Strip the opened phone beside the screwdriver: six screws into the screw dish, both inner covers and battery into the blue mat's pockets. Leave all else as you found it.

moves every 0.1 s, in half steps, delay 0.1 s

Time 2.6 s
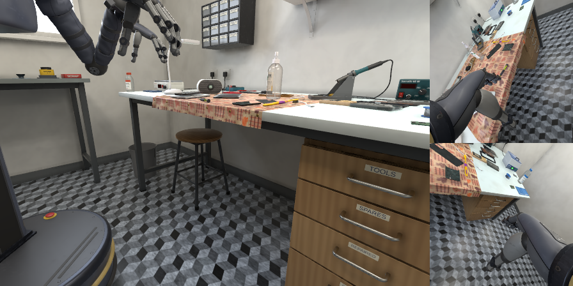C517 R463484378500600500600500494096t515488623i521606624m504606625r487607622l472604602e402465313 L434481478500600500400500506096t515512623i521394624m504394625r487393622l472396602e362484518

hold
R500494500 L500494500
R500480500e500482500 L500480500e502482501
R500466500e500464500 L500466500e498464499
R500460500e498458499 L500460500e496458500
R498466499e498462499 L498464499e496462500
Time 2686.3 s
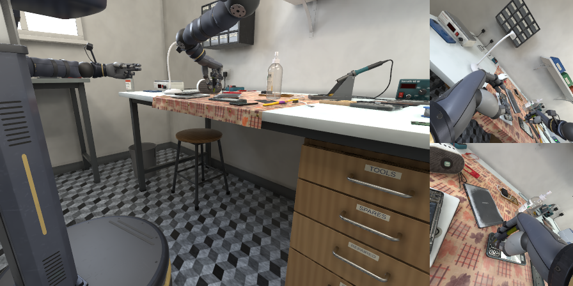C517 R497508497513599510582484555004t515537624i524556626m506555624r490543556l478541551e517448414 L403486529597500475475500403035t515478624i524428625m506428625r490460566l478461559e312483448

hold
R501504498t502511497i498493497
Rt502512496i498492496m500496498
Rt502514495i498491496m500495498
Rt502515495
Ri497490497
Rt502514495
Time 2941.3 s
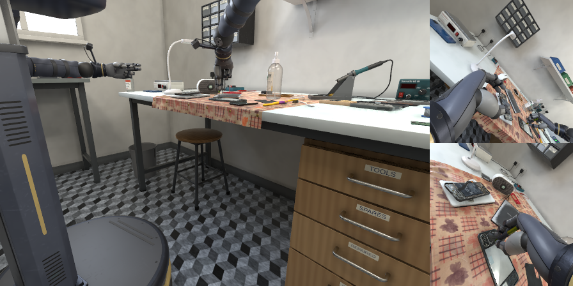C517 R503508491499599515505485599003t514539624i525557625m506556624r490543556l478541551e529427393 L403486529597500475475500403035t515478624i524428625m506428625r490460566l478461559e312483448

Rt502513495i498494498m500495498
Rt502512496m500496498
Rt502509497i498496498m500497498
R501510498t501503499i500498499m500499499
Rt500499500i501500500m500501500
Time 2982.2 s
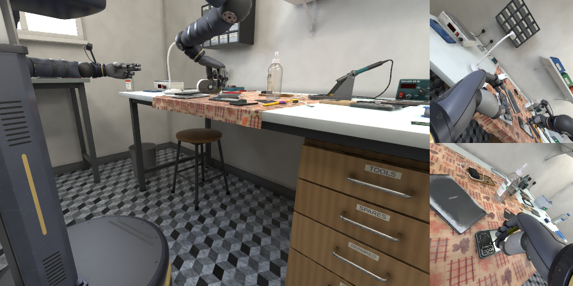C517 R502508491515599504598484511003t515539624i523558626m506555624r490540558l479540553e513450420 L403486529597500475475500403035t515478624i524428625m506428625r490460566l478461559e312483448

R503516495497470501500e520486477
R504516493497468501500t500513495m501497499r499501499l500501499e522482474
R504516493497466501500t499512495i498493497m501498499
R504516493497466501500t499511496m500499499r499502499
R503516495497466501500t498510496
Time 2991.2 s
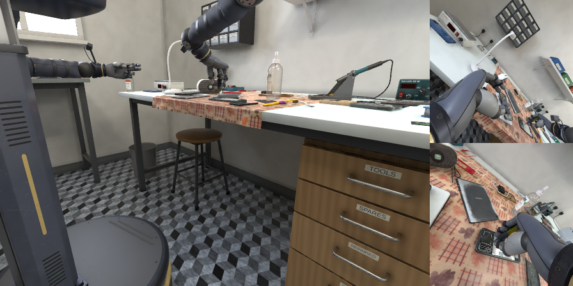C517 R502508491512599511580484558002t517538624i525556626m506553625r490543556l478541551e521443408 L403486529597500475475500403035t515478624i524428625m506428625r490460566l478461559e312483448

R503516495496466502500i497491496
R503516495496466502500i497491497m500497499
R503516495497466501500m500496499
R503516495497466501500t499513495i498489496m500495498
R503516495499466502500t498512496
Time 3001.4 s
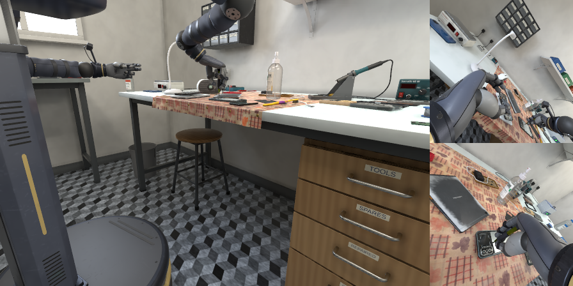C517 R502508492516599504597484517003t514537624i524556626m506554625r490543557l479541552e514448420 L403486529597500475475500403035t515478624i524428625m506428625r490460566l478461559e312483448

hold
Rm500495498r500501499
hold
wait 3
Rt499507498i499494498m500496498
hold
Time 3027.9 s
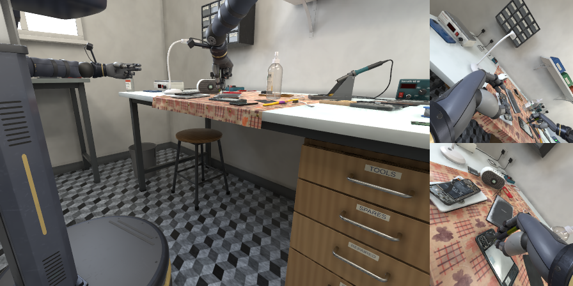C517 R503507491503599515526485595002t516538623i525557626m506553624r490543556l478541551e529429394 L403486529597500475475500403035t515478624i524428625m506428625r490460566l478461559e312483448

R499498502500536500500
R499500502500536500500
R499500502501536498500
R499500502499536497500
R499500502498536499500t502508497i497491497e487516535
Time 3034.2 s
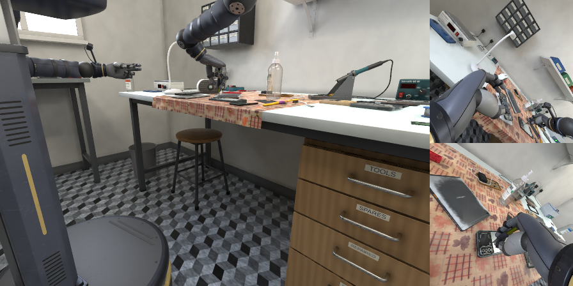C517 R502507492515599504596485522002t518538624i524557626m506552624r490543556l478541551e516445419 L403486529597500475475500403035t515478624i524428625m506428625r490460566l478461559e312483448

R500504500
R498506499m500498499
R498504499t501510497i497489496
Rt501511496i497488495m500497498
Rt501510496
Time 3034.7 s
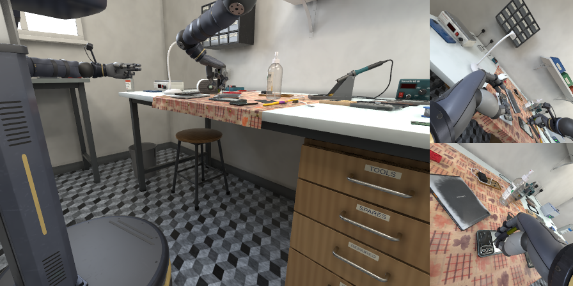C517 R502508492515599504596485522002t518538624i524557626m506553624r490543556l478541551e515445419 L403486529597500475475500403035t515478624i524428625m506428625r490460566l478461559e312483448

hold
hold
Rt501512496i497487495m500497498
hold
Rt501513496m500496499
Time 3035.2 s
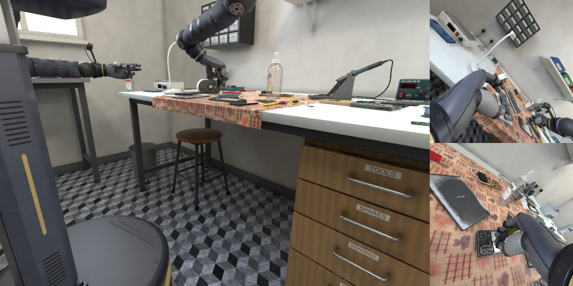C517 R502508492515599504596485522001t518538623i525556626m506552623r490543556l478541551e515445419 L403486529597500475475500403035t515478624i524428625m506428625r490460566l478461559e312483448

Ri496487495
hold
hold
Rt501509497i497488495m500497498
Rt501507498i497490496m500499499
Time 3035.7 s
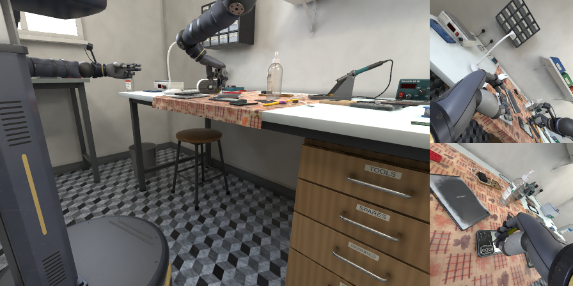C517 R502508492515599504596485522001t518538624i525557626m506552624r490543556l478541551e515445419 L403486529597500475475500403035t515478624i524428625m506428625r490460566l478461559e312483448

R500498500t500506498
R500494500t500505498i497491497
R502494501t500506498i498491497
Rt500507498
Rt501510497i498490496m500498499
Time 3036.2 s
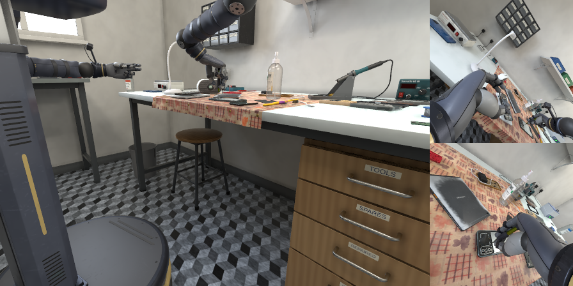C517 R502507492515599504596485522002t518537624i524557626m506552624r490543556l478541551e516445419 L403486529597500475475500403035t515478624i524428625m506428625r490460566l478461559e312483448

hold
R501504498t501509497
R501508498
hold
hold
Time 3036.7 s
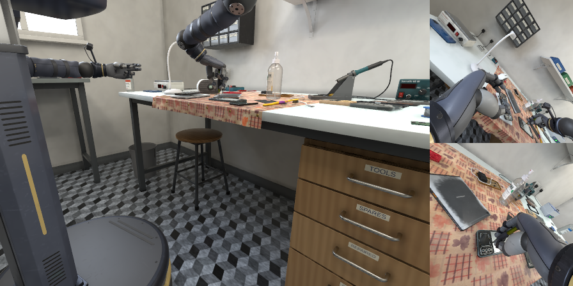C517 R502508491515599504596485522002t518538624i525556626m506552624r490543556l478541551e516445419 L403486529597500475475500403035t515478624i524428625m506428625r490460566l478461559e312483448

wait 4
R500498500
R500494500
hold
hold
hold
R501500503
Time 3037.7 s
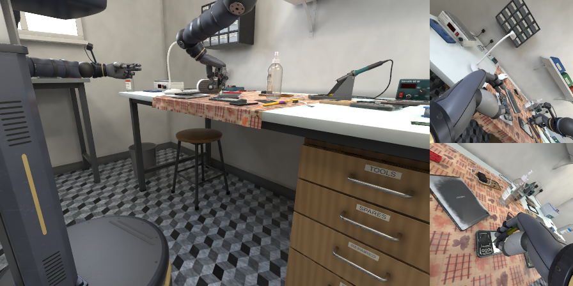C517 R502507491515599504596485522002t518538624i525556626m506552624r490543556l478541551e516445419 L403486529597500475475500403035t515478624i524428625m506428625r490460566l478461559e312483448

R501502503
R500506500
hold
hold
hold
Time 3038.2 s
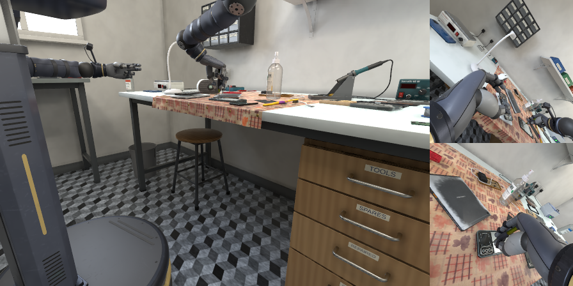C517 R502508492515599504596485522002t518538624i525556626m506552624r490543556l478541551e515445419 L403486529597500475475500403035t515478624i524428625m506428625r490460566l478461559e312483448

hold
hold
hold
R500498500
R500494500
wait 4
R500504500
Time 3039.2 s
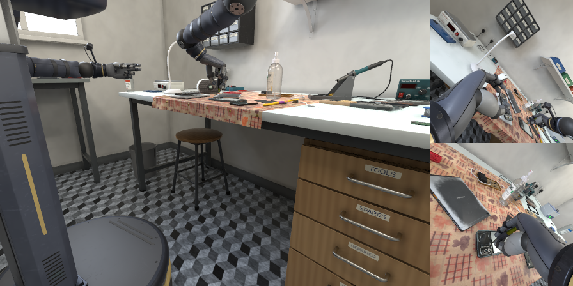C517 R502507492515599504596485522002t518538624i525556626m506552624r490543556l478541551e516445419 L403486529597500475475500403035t515478624i524428625m506428625r490460566l478461559e312483448

R500506500
hold
R498502499
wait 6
R500498500
R500494500
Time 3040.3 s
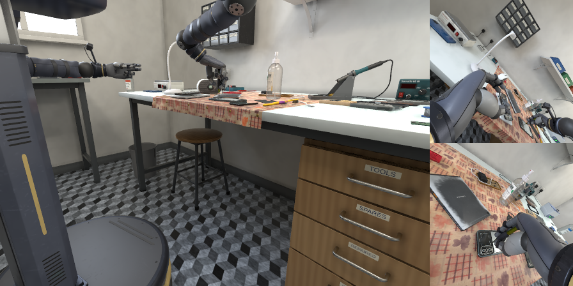C517 R502508492515599504596485522002t518538624i525557626m506552624r490543556l478541551e515446419 L403486529597500475475500403035t515478624i524428625m506428625r490460566l478461559e312483448

hold
hold
R503498499
R503500499
R500504500
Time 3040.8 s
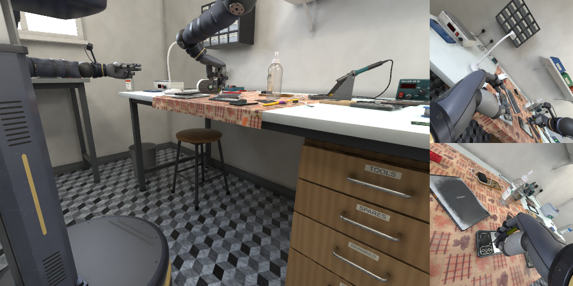C517 R502507491515599504596485522002t518538624i525557626m506552624r490543556l478541551e516445419 L403486529597500475475500403035t515478624i524428625m506428625r490460566l478461559e312483448

R500506500
R500504500
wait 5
R498504499
hold
hold
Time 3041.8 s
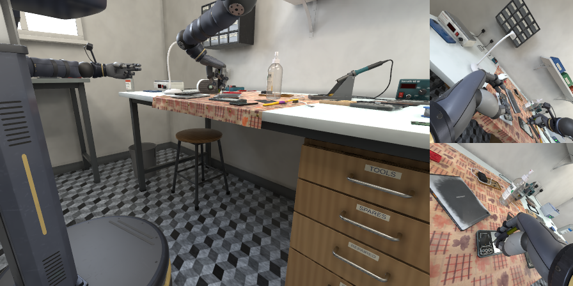C517 R502508491515599504596485522002t518538624i525556626m506552624r490543556l478541551e515446419 L403486529597500475475500403035t515478624i524428625m506428625r490460566l478461559e312483448

hold
R500504500
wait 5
Rt501504499i498495498m500499499
Rt500499500i500499500m500499500
Rt500498500i500501500m500502500
Rt500497500i500502500m500503500
Rt500496500i500504500m500505500
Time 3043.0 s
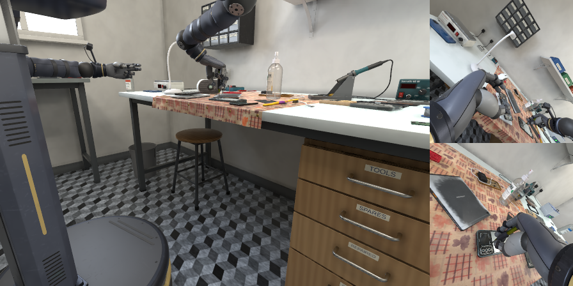C517 R502508491515599504596485522005t518536624i525558626m506553624r490543556l478541551e515446419 L403486529597500475475500403035t515478624i524428625m506428625r490460566l478461559e312483448

Rt499493500i500509499m500511501r500499502l500499501
Rt498494500i499508499m500512501r500498504l500498505
Ri499504499m501509501r500499503l500499504
Rm501503500r500499506l500499503
Rt499499500m501500500r500499505l501500502
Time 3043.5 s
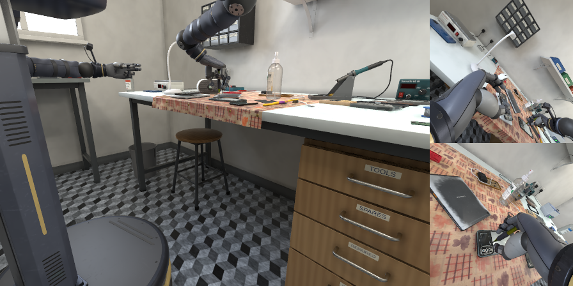C517 R502508492515599504596485522023t516529624i524567625m506566625r490541560l478540555e515446419 L403486529597500475475500403035t515478624i524428625m506428625r490460566l478461559e312483448

R500506500500508500500
R500508500500520500500r500500502l500500502
R499508502500528500500r500500502l500500502e481508526
R499508502499532502500
R502508501499526502500l500500502
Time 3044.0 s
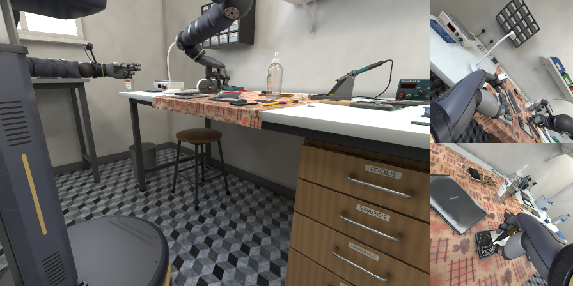C517 R502508492516599503599484507023t516528624i524566625m507566625r490540565l478539558e513447422 L403486529597500475475500403035t515478624i524428625m506428625r490460566l478461559e312483448

hold
hold
Rl501500501
hold
hold
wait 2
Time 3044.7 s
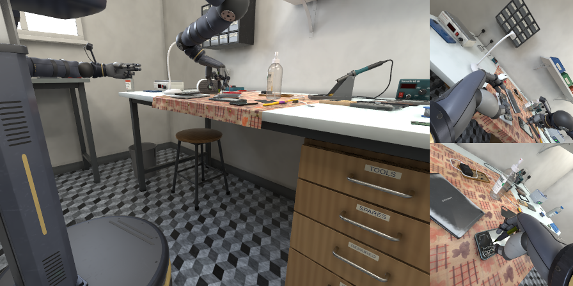C517 R502508492515599501599485499023t516528624i524566625m507566625r490540566l479539560e511448425 L403486529597500475475500403035t515478624i524428625m506428625r490460566l478461559e312483448

hold
Rt499503500i500496500m500496500
R499508497
Ri500496500m500496500
Rt500503500i500496500m500496500
Ri500496500m500496500
Rt500503500i500496500m500496500
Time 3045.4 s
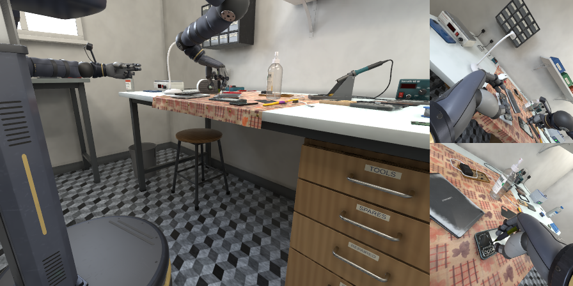C517 R502508492515599501599485499013t515532624i524561625m507560625r490540566l479539560e511448424 L403486529597500475475500403035t515478624i524428625m506428625r490460566l478461559e312483448

Rt500503500i499495500m500496500
Rt500503500i499500500m499500500
R501508498t500503501m500501500
Rt500499500i500498499m500499499
Rt500504499i499495499m500496499r500500499l500500499
Rt501510496i499491498m499493498r500500497l500500497
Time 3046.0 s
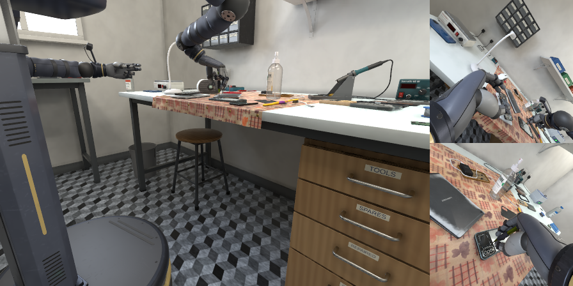C517 R502508492515599501599485499008t515536625i524560625m506559625r490540566l479539560e511448424 L403486529597500475475500403035t515478624i524428625m506428625r490460566l478461559e312483448

Rt502516493i498489496m499491496
Rt502515494r500500497
Rt502515494i498489496m500493497r500500497l501500498
Rl501501498
Rm500494498r500500497l501501498
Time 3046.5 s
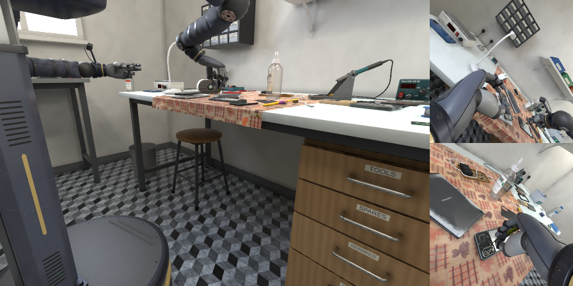C517 R502508492515599501599485499003t515538623i524557625m506554624r491540562l479540556e511448424 L403486529597500475475500403035t515478624i524428625m506428625r490460566l478461559e312483448

R499512497r500500497l500500498
R499514497
R499516497r499501497l500500498
R501518498
hold
R500518496497498501500t502515495r500501499l500501499
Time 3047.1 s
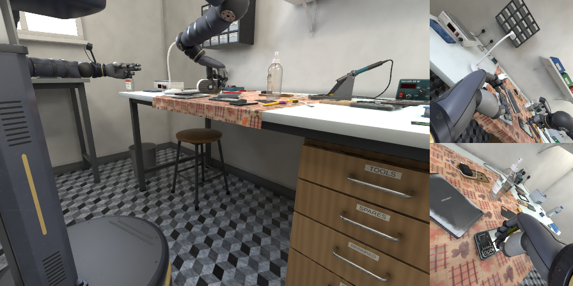C517 R502508492516599502599484499002t515538623i525557625m506554624r490541557l479540553e511448424 L403486529597500475475500403035t515478624i524428625m506428625r490460566l478461559e312483448

R500518496497494501500
R500518496499490502500
R500518496499486502500i497489496r500501499l500501499
R502518497497482501500
R503518495497478501500
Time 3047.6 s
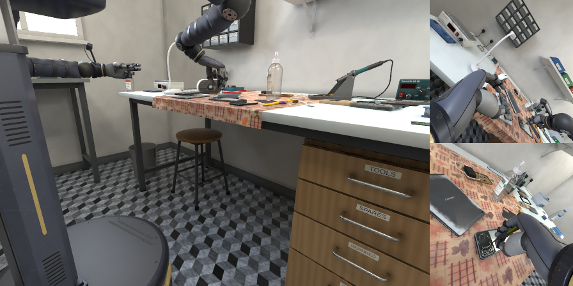C517 R502508491516599503599484506002t515538623i525557625m506553624r490542556l478541552e512448423 L403486529597500475475500403035t515478624i524428625m506428625r490460566l478461559e312483448

R502518494498474503500
R503518495498472503500t502513495m500497498r499501500
R503518495497470501500
R502518494497466501500t502512496e519484474
R502518494497466501500
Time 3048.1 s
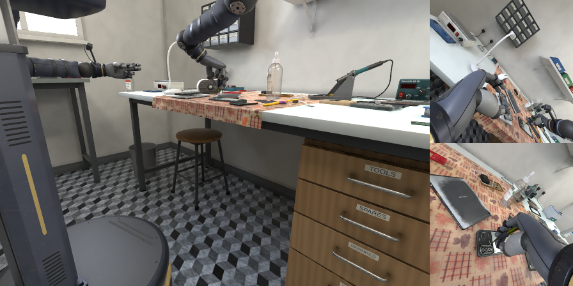C517 R502508491515599507594484529002t515538623i525557626m506553624r490543556l478542551e517445417 L403486529597500475475500403035t515478624i524428625m506428625r490460566l478461559e312483448

R502518494497466501500t502514495
R503518492497466501500t502515494i496487495m500496498
R504518493498466503500
R503518495496464502500
R503518495497464501500
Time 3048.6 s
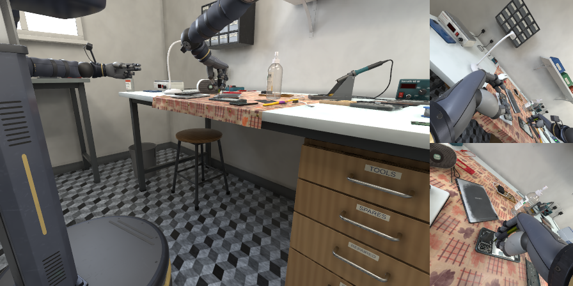C517 R503508491512599511580483558002t515539623i524557626m506553624r489543556l478542551e522440408 L403486529597500475475500403035t515478624i524428625m506428625r490460566l478461559e312483448

R504518493497466501500e514484471
R504518493497466501500e513482473
R503518495497466501500t502515495e512484474
R504518493496466502500
R504518493496466502500
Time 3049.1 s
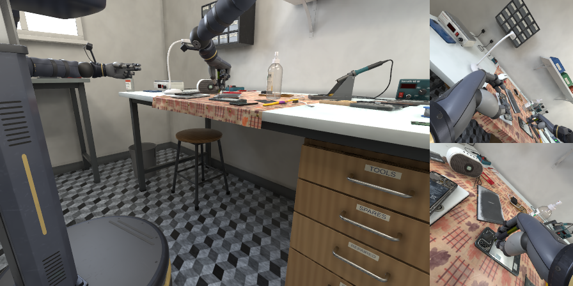C517 R503508491509599514557483581002t515538623i524557626m506553624r489543556l478542551e526435401 L403486529597500475475500403035t515478624i524428625m506428625r490460566l478461559e312483448

R505518496497466501500
R505518496497468501500t502513495i498487495m500497499
R505518496497468501500t502512496i498488496
R505518496497470501500t502511496m500498500
R505518496496474502500t502510496
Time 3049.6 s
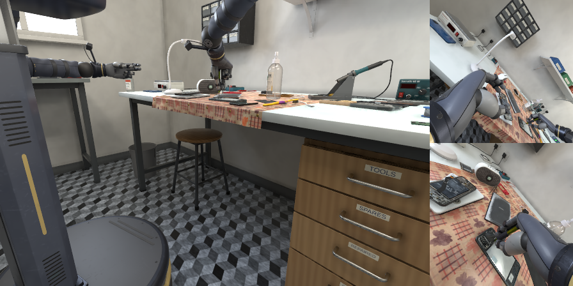C517 R503508491504599516529483594002t515539624i525557626m506553624r489543556l478542551e528431395 L403486529597500475475500403035t515478624i524428625m506428625r490460566l478461559e312483448

R504516498497478501500t502509497i497489496m500498499e503482502
R502514497497480501500t502507497i497490496m500499499
R502514497497484501500t502507498
R502512497499488502500t502508498
R502512497497492501500t502512496i497488495m500498499
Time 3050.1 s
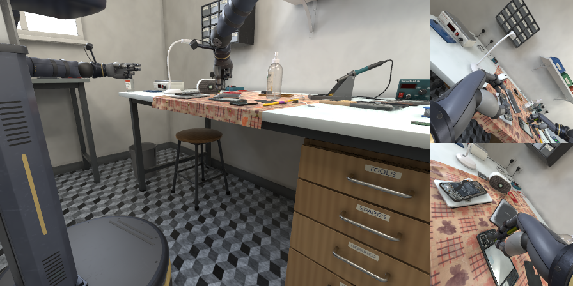C517 R503508491501599516509484598002t515538623i524557626m506553624r489543556l478542551e529425394 L403486529597500475475500403035t515478624i524428625m506428625r490460566l478461559e312483448

R502512497497496501500t502514495i497487495m500497499
Rt502513495
Rt503512496i497488495
Rt503511496m500498499
hold
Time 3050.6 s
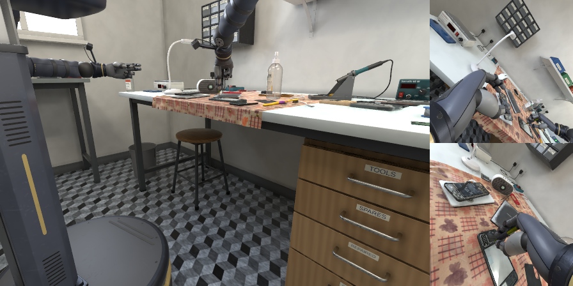C517 R503508491500599516505484599002t515538623i524557626m506553625r489543556l478542551e530424395 L403486529597500475475500403035t515478624i524428625m506428625r490460566l478461559e312483448

Rt502510497i497488496
hold
Rt501505499i499494498m500499500
R501510498t500501500i500500499m501500500
R501508498t500499500i500501500m500502500
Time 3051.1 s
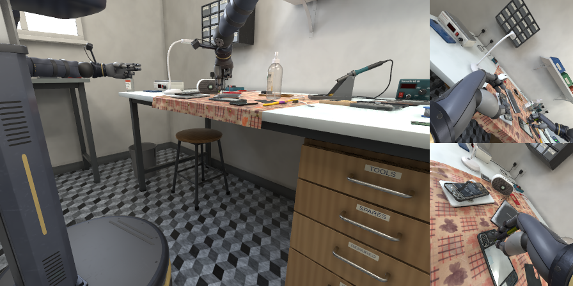C517 R504508491500599516505484599003t515538624i524557626m506553625r489543556l478542551e530424395 L403486529597500475475500403035t515478624i524428625m506428625r490460566l478461559e312483448

Rt500497500i500503500m500503500
R498508499497510501500t500496500i500503500m500504500
R498508499497528501500t500492500i500507499m500511500r500499502l500499501
R497508498500548500500i499506499m500512500r501497503l501498505
R496508500500566500500r500498506l500499503e487546520
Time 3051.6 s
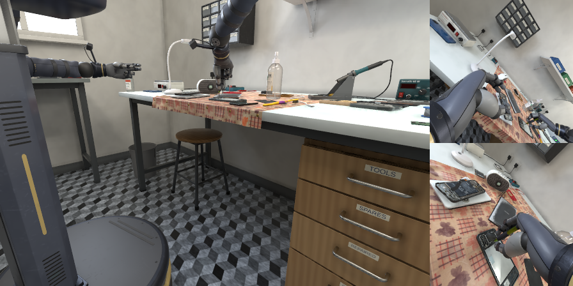C517 R503508491502599515519485597016t514531624i524564625m506561624r490542557l478542552e529426395 L403486529597500475475500403035t515478624i524428625m506428625r490460566l478461559e312483448

R496508500500576500500i499501500m500502501r500499504l501498505e482544543
R496508502500580500500t501499500l501499504e477544559
R496508502497580501500r500500502e470544569
R496508502497580501500r500500502l500500502e462544573
R497508501498580499500r500500502l500500502e457540574
